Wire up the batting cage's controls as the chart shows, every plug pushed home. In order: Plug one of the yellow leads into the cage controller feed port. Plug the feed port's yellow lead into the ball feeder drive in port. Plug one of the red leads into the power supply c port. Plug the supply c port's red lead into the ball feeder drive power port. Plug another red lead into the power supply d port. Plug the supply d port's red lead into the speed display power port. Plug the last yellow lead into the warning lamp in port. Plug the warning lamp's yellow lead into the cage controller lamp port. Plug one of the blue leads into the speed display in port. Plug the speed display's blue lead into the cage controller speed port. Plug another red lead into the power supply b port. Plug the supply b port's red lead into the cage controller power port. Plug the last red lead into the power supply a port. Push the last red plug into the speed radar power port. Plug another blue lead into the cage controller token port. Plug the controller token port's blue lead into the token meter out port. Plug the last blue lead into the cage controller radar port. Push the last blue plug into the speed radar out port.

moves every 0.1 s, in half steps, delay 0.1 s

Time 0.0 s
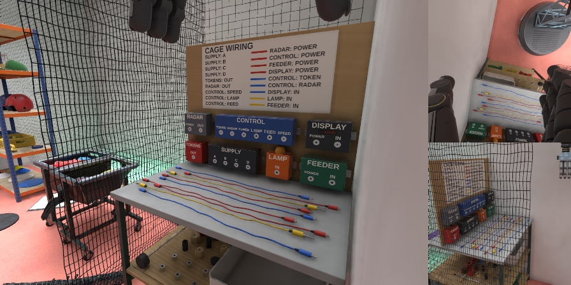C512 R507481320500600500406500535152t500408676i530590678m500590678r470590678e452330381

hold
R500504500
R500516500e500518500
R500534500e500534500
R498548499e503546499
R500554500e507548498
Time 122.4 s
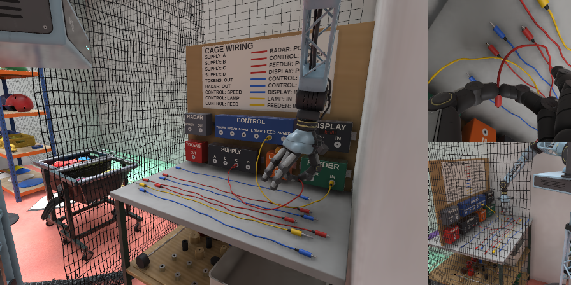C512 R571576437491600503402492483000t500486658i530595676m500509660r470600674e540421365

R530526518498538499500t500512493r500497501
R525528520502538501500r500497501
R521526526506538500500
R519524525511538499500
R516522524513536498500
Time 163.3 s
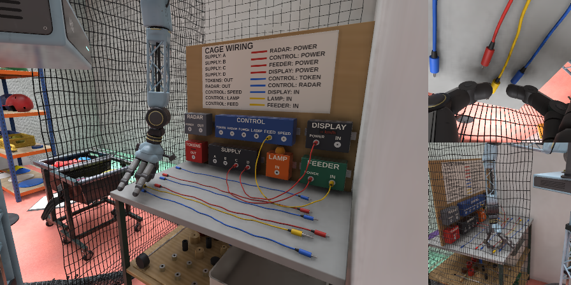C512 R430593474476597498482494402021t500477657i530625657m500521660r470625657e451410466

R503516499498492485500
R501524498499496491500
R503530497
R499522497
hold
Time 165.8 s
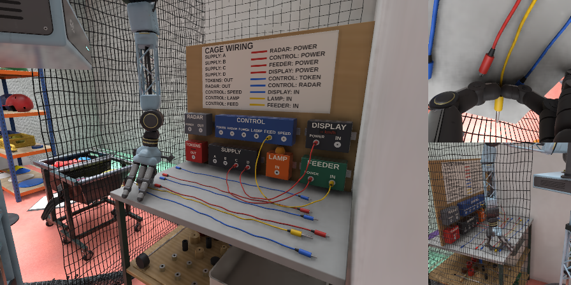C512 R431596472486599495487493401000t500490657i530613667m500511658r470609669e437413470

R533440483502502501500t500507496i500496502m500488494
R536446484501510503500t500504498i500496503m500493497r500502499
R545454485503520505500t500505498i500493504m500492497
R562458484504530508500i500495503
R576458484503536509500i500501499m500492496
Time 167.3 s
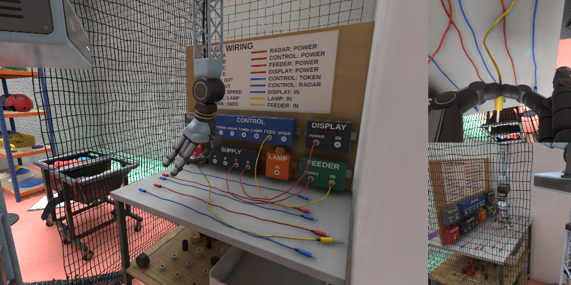C512 R485567459480596520420496440000t500490658i530603674m500511659r470603673e490386435

R589498465499538502500
R587500462499540502500
R587500462499540502500
R589498463497538501500
R589500463497538501500
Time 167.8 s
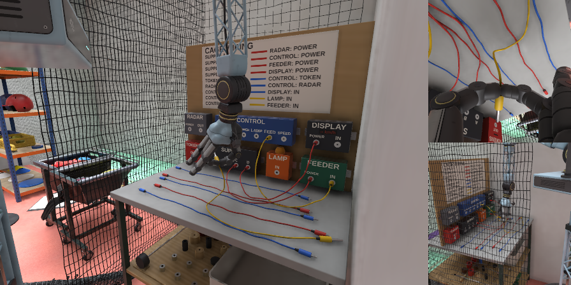C512 R510566450487596526404494474000t500490658i530603674m500511659r470603673e502386423

R589502465495540503500
R589510478495540503500
R586522493495538503500
R571540520494538505500
R557552545494538506500
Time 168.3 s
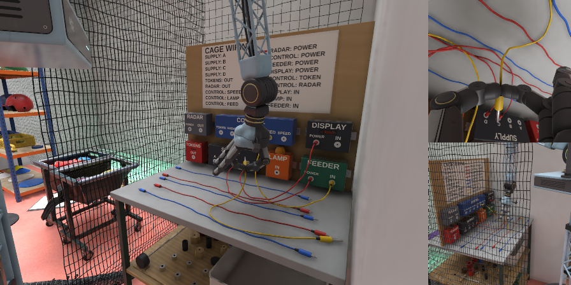C512 R530570445492596526401490506000t500490658i530603674m500511660r470603673e506389421

R551554558494538506500
R554550561494538506500
R561542559494538506500
R566536558494536506500
R562534555497526503500
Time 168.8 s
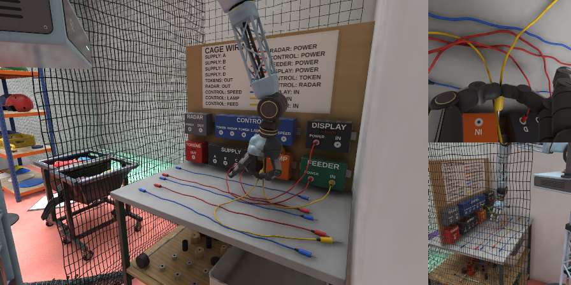C512 R545582460493597522409485539000t500490658i530603674m500511660r470603673e502408436

R553534550498514499500
R541534542501506498500
R527532536
R512522521
R506508508t500508495m500487493
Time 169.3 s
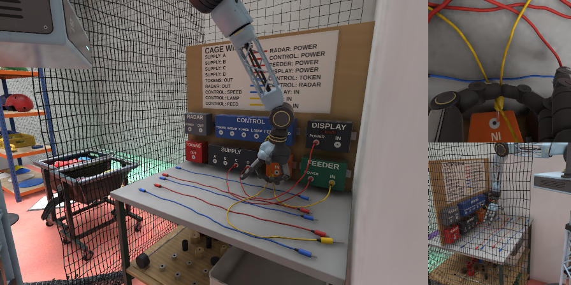C512 R556591471494597522414484548000t500490658i530603674m500511660r470603673e498425443

Rt500505497i500504497m500492496r500504497
R500498500500500500500
Ri500505497r500505497
hold
Ri500505497r500505497
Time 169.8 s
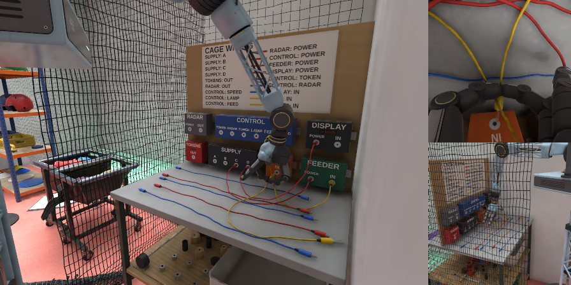C512 R556591472494597522414484548000t500490658i530603673m500511660r470603673e498426444

Ri500504497r500504497
Ri500504497r500504497
Ri500504497r500504497
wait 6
R512504508
R520506517500498500500
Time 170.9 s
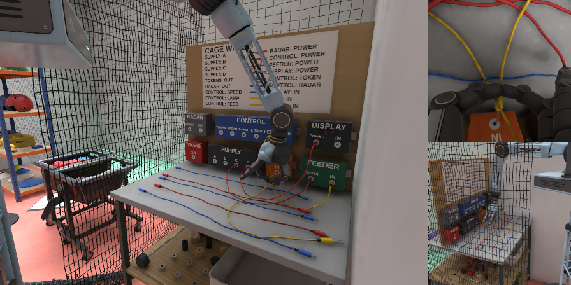C512 R556591472494597522414484548000t500490658i530605672m500511660r470606672e498426444

R518508516
R509506511
R504506508
R503502509
R505494506
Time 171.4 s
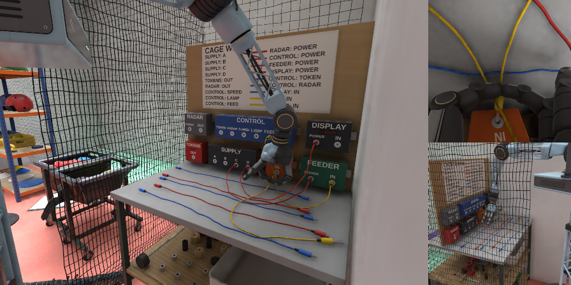C512 R560593475494597522413484547000t500490658i530606672m500511660r470606672e498431444

R503484503
R502478501
R504476501
R503478503
R505482504
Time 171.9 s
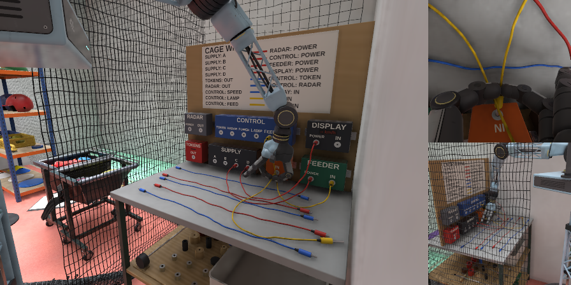C512 R560589476494597522413484547000t500490658i530606672m500511660r470606672e497429445

R506490508
R509496511
R510498516
R510498516
hold
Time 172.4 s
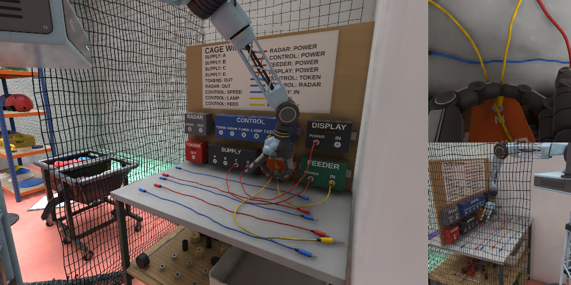C512 R562587477494597521413484547000t500490659i530606672m500511660r470606672e497428445

R506496508
hold
hold
R508498513
R511498518
R510498520
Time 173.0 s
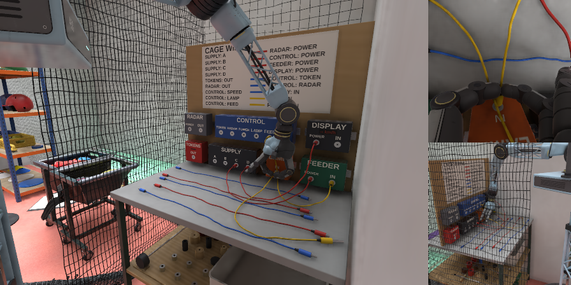C512 R563587479494597522413484547000t500490659i530606672m500512660r470606672e496430446

R510496520
R511496518
R511498518
hold
hold
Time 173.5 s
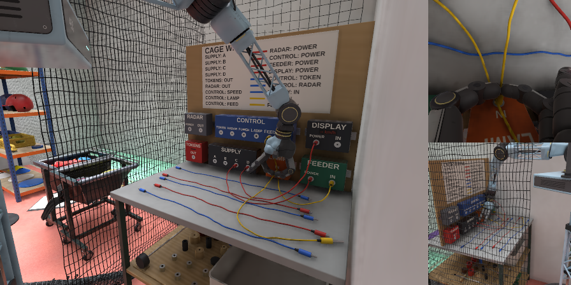C512 R564588481494597521413484547000t500490659i530606672m500512660r470606672e496432446

R504496508t500505497
R499498502
R500498500
R500498500
R500498500
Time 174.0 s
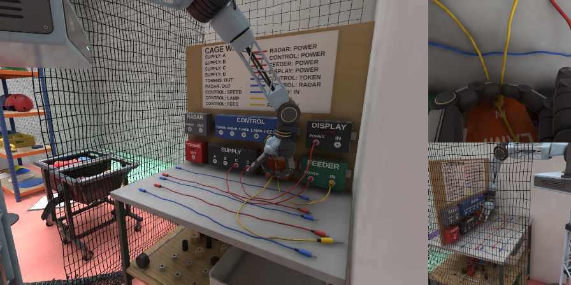C512 R564587481494597522413484547000t500489659i530606672m500512660r470606672e496431446

hold
Rt500497499i500515489m500499500r500517487
R499498497t500493499m500503500r500519485
R498498493t500490498m500506499r500518485
R492496485t500492499m500506500r500512488e507482492
R488490477t500497500i500505495m500503500r500513487e507472490
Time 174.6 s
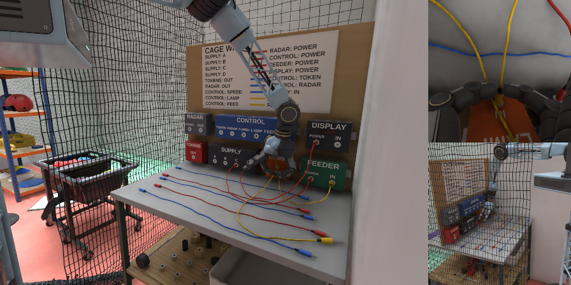C512 R563587480494597522413484547012t500481657i530620661m500516660r470623658e497429445

R482478465i500505495
R476468457r500508490
R470454449503506499500i500503497r500503495
R466446441503512497500r500501497
R465436437506520495500i500503497r500498501
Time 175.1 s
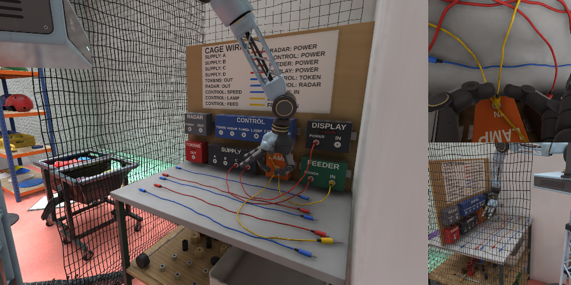C512 R558579470496597523414485549013t500481658i530619662m500517660r470629652e498418443

R466428441506526495500i500503497r500497503
R469416446506530494500i500503497r500498502
R470408449504530493500i500503497
R478408443504532495500r500502498
R492416432502532494500i500505496
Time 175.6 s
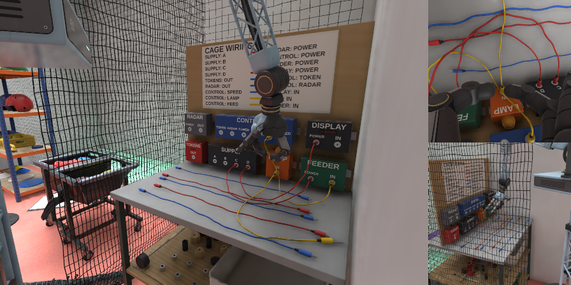C512 R550559455509596528428487568013t500481658i530616664m500517660r470623658e498389430

R513438420501530496500
R529460408501530498500i500506495
R543482402499530497500i500505496
R551498403498530499500i500505496e524500472
R551514403496530501500
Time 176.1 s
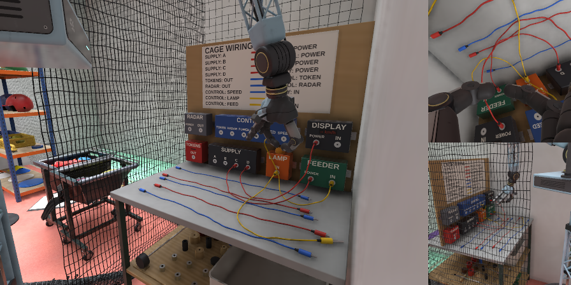C512 R558547430520595524451488587013t500481658i530623659m500517660r470623659e498374418

R549526404495530503500
R545540405495530503500
R537552409494530505500i500502498
R527564414496530507500
R523570419496528507500
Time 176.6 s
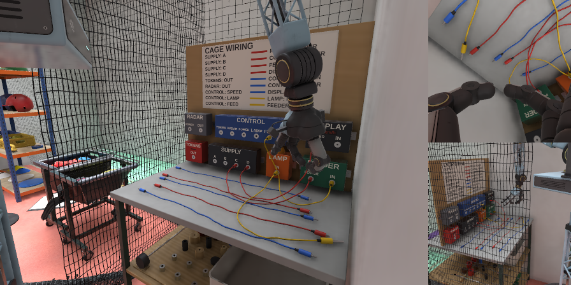C512 R568556409522596515474491596013t500481658i530623659m500517660r470623659e508381412

R521574421495530509500
R520576424494530511500
R516580436496528511500i500503497
R511580451497524510500
R506570475
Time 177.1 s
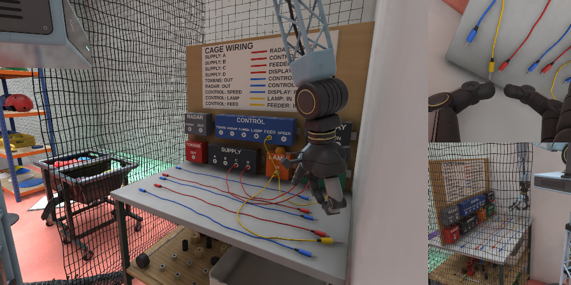C512 R573578389515599506502493600013t500481658i530623659m500517660r470623659e524402402

R502556492499504502500
R500532500
hold
R502498501501500498500
R500498500
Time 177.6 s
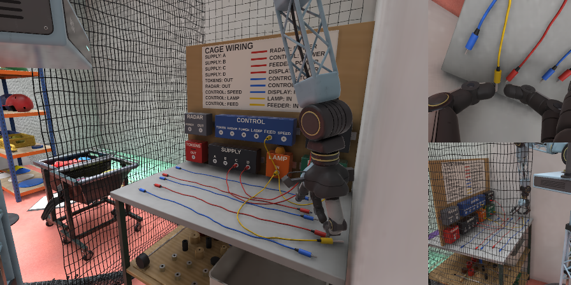C512 R573586388514599506504494600013t500481658i530622659m500517660r470623659e527409402

hold
R499502502t500498500m500502500
R491520503500492500500m500503500
R484538503500486500500t500498500
R485546502500486500500
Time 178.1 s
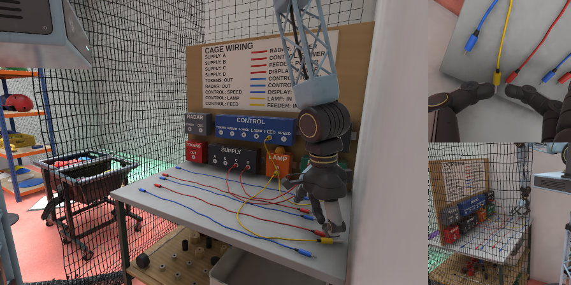C512 R572589388514599506501494600016t500479658i530622659m500519660r470623659e527410401

R491542503500490500500t500499500
R495538503
R497532501
R500520500
hold
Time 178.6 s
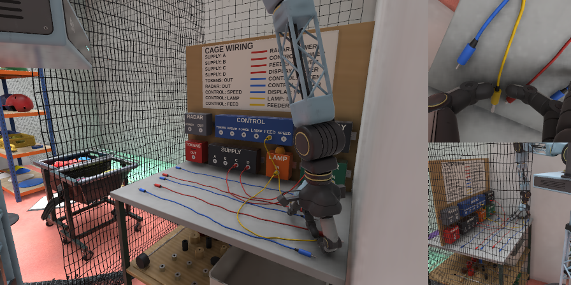C512 R570598388513599507495494600017t500479657i530622659m500520660r470623659e529419402

hold
Rt500502501i500502498m500497500r500502498
Rt500504501m500495500
hold
Rt500503501i500503497m500495500
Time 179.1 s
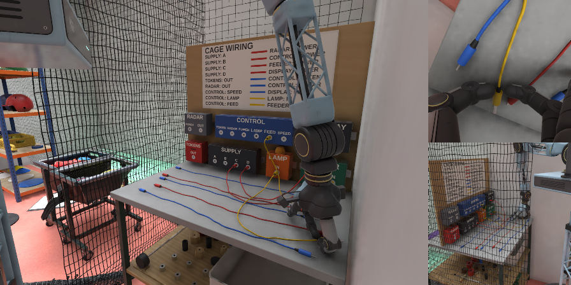C512 R570598388513599507495494600012t500481657i530621660m500516660r470622659e529420402

Rt500503501m500495500
Rm500495500
Rt500503501m500501500
Rt500501499i500503497m500495497r500502498
Rt500505496i500499500m500489493r500498501
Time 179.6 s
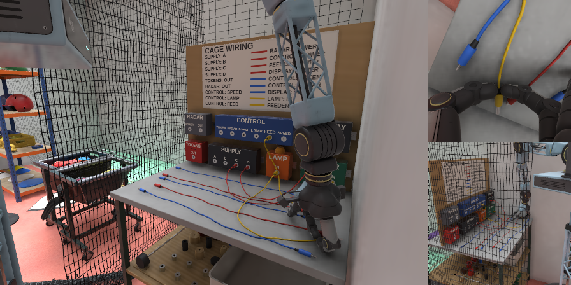C512 R570598388513599507495494600005t500485657i530621660m500512660r470622660e529420402

Rt500509494i500496504m500483489r500495504
R496494501t500510495i500494505m500484491r500493506e494496511
R484472499i500494504r500494504
R473452500t500507497i500494505m500489495r500495503
R466440502t500505498i500494504m500494498r500495503
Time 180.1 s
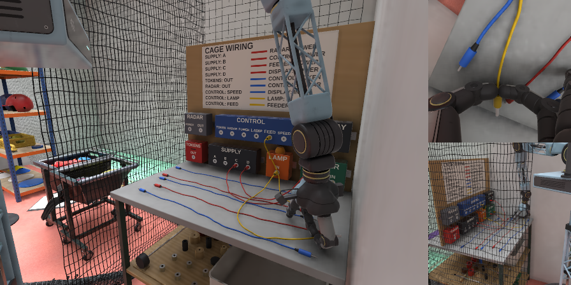C512 R568595389513599507495494600000t500485657i530612667m500508658r470611668e528418404

R460440508499498502500t500503499i500494503m500497499r500494504
R455442524499494504500i500499501m500497499r500497502
R451444543498488506500i500501499r500501499
R445446567497484510500i500503498r500504497
R443448581497482510500i500506496r500505496e462440522
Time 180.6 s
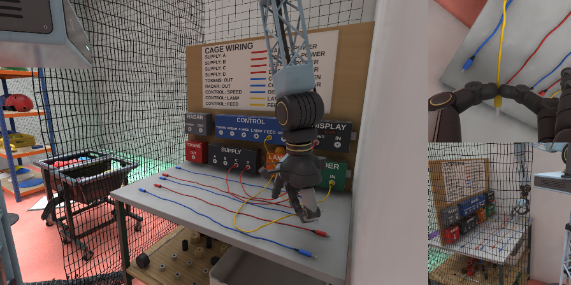C512 R555579397510599507488494599000t500485657i530608670m500508659r470608670e520399409

R441450586497480510500i500505496r500505496e447448548
R440452592498476508500i500504497r500505497
R445452596496474507500i500503497
R451454596496472505500i500502499r500502499
R454456601497470503500
